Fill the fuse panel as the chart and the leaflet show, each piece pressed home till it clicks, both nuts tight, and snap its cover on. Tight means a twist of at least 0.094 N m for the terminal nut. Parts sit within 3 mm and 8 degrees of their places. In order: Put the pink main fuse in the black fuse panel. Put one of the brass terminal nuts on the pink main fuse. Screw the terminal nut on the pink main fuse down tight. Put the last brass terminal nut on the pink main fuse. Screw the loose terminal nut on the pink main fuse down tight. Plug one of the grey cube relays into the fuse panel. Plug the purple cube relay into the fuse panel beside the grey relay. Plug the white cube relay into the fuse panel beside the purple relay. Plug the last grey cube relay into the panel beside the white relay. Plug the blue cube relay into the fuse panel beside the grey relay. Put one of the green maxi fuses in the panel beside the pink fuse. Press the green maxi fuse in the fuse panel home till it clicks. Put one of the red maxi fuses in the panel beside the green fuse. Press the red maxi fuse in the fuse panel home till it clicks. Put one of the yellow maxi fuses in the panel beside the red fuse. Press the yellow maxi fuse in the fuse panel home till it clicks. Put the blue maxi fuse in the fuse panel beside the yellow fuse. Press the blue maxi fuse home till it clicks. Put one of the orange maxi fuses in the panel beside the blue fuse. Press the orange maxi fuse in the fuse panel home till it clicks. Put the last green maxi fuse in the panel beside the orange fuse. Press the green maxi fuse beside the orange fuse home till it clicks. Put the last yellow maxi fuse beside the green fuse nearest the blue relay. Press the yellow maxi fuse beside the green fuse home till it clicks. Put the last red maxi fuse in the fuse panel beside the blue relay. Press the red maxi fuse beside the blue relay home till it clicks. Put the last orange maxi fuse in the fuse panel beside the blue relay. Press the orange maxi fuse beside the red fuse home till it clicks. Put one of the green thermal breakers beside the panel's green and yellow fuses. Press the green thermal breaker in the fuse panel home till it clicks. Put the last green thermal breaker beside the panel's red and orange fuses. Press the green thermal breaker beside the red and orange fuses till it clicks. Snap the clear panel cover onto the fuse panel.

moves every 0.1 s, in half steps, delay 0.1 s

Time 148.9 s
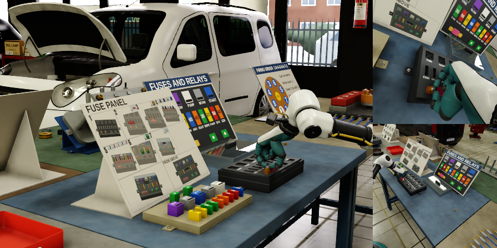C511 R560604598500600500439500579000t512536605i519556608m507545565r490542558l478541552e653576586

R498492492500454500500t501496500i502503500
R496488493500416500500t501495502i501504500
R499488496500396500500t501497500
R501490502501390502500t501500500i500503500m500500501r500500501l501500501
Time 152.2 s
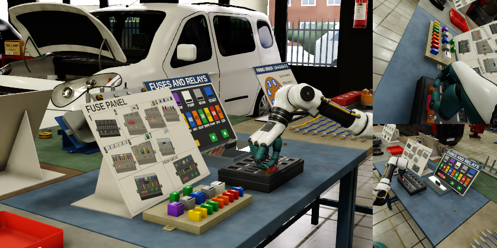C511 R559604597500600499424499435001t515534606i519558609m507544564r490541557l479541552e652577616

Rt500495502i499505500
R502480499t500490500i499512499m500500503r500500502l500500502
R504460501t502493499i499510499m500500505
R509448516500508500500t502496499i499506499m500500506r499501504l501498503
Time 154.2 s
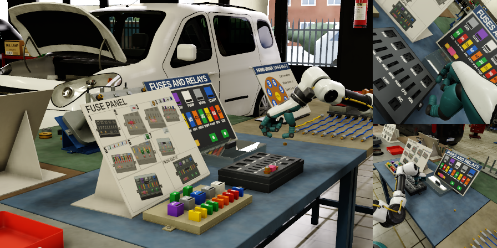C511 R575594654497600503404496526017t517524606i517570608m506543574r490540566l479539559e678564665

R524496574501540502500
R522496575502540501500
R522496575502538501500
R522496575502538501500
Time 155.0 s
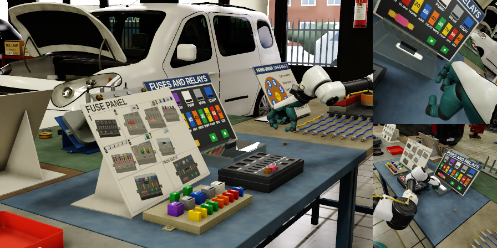C511 R583594684496600505429494570017t517524606i517570608m506543574r490540566l479539559e683543680

R524496576502538501500
R524496574502538501500
R524496574501540502500
R522494577501540502500
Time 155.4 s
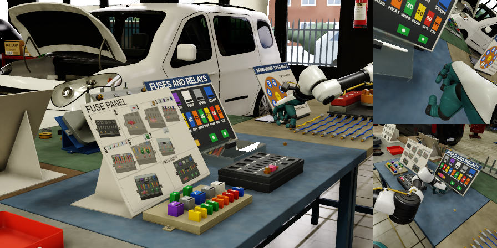C511 R588594701497600507454492588017t517524606i517570608m506543574r490540566l479539559e682533684

R524494576502538499500
R527498578502532499500
R527498586502522499500
R529508593502512501500
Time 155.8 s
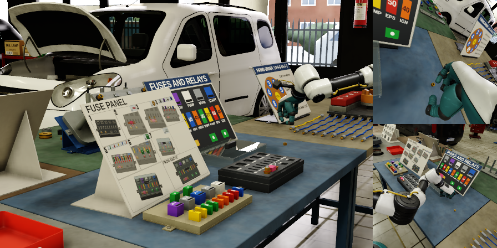C511 R592594718498600508477492597017t517524606i517570608m506543574r490540566l479539559e680536682

R529524592
R525548570
R514568533
R503572503
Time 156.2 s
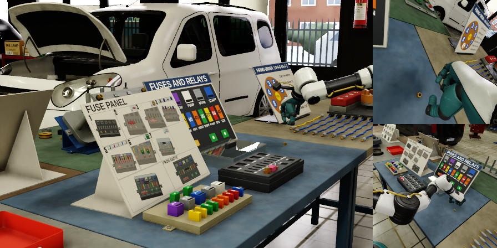C511 R597601735498600508481492598017t517524606i517570608m506543574r490540566l479539559e680544679

R500560492
R500538492
hold
R501500498
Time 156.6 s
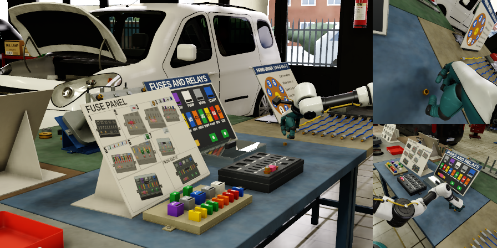C511 R597612735499600508480492598017t517524606i517570608m506543574r490540566l479539559e678552674

hold
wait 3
R501494496
hold
hold
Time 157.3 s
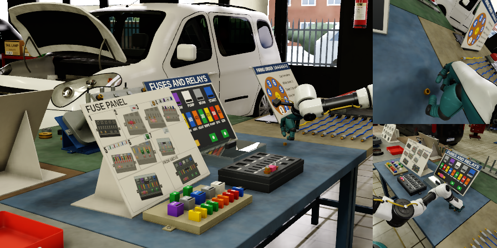C511 R597612735498600509480491598017t517524606i517570608m506543574r490540566l479539559e677553673

R499498496t500501500i500498500
R497510497498494501500t501505500i501495500
R495524497498488501500i501495500
R498528499i501495500
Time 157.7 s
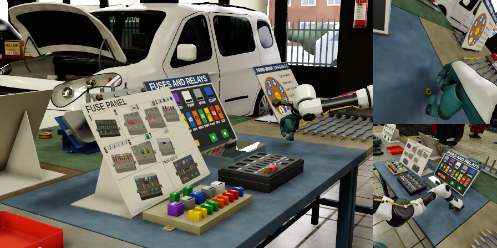C511 R596613734498600508479492597014t517526607i517568608m506543574r490540566l479539559e677554673

R499526496500496500500i500495500
R501514498t500501500i500495500
Rt500502500i500495500
Rt500503500i501494500
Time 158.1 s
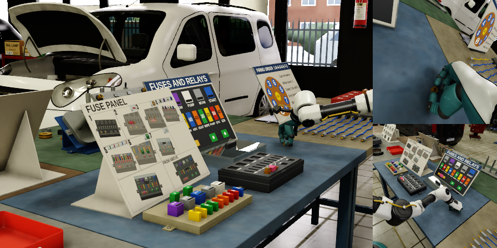C511 R596619735498600507475492596007t518530606i518561608m506543574r490540566l479539559e675557670

Rt500504500i501494500
Rt500504500i501494500
Rt500501499i500498498
Rt501503497i501496496m500500498r500501498l500500498
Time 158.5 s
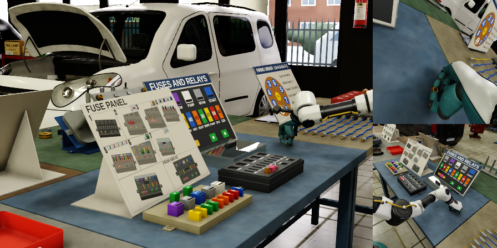C511 R596619735498600508475492596002t517532607i519556610m506543574r490540566l479539559e675557670

Rt501506496i501495495m500500497r500500497
R501490496m500500497r500500497l501500497
R501478496t500504498m500500497r500500497
R501460498m500500497r500500497l501501498
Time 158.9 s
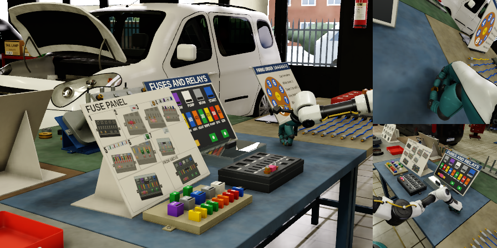C511 R596618734498600508475492596002t518533606i519557608m506543571r490540563l479539557e676556670

R501444498m500500497r500500497l500501498
R504420499
R500406494m500500497r500501497l500500498
R491408469
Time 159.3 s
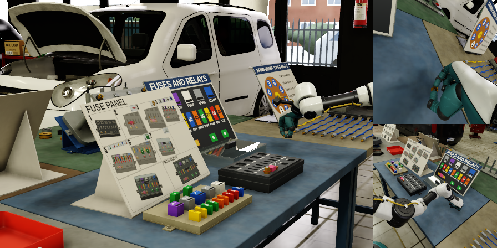C511 R596606735498600508475492596002t518533606i519557608m506543568r490540560l479540554e680544679

R480426439m500500497r500501498l500501498
R468452413
R463478401m500501498r499501498l500501498
R458492391
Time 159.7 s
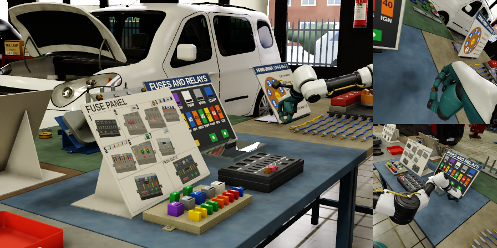C511 R592594725498600508475491596002t518533606i519557608m506543564r490541557l478541552e680538681

R457496390
R455496390
R458498393
R460498399500494500500
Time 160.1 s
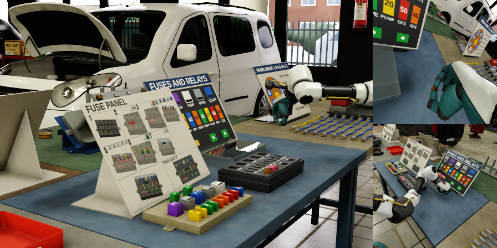C511 R582593701497600508475492596002t518533606i519557608m506544563r490542556l478542551e669561663

R465498408500488500500
R471498423500476500500
R477498436500466500500
R482496445500462500500
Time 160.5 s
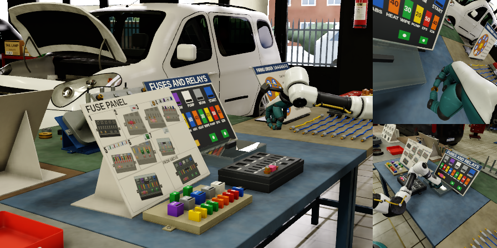C511 R575594683497600507464492593002t518533606i519557608m506544563r490542556l478542551e664568653

R484496446500462500500
R488496443500460500500
R489498443500460500500
R491498442500460500500
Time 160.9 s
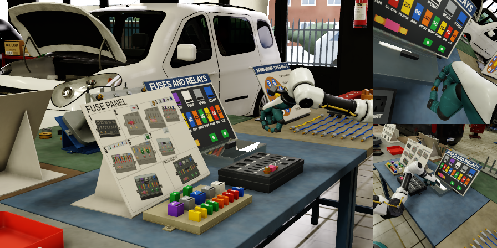C511 R572594674496600507442492581002t518533606i519557608m506544563r490542556l478542551e666570652

R493498442500462500500
R495496441499462502500
R496496443498460501500
R498496442500460500500
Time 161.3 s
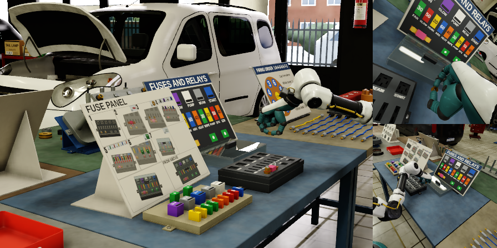C511 R570594660493600505420492560002t518533606i519557608m506544563r490542556l478542551e669573651

R497496440500460500500
R497498440498462501500
R495496441498462501500
R495496441500460500500
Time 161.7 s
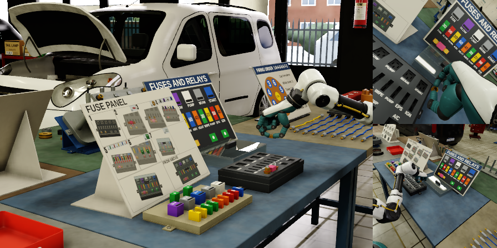C511 R569594649493600503407492536002t518533606i519557608m506544563r490542556l478542551e670575649

R498496442500460500500
R497496440500460500500
R495496441498462501500
R495496441498462501500
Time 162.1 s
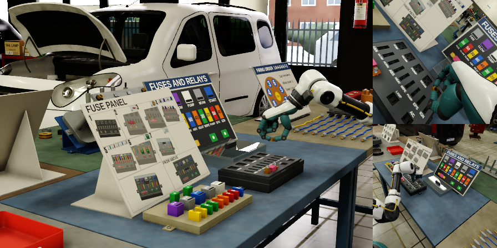C511 R568594637492600501401492508002t518533606i519557608m506544563r490542556l478542551e669576646

R497496438498462501500
R495496424501472502500
R494500408500484500500
R494504400
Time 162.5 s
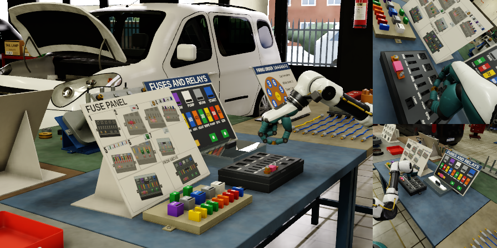C511 R566594623492600499401492486002t518533606i519557608m506544563r490542556l478542551e666580635

R494512410
R495524441
R500534471
R502524493
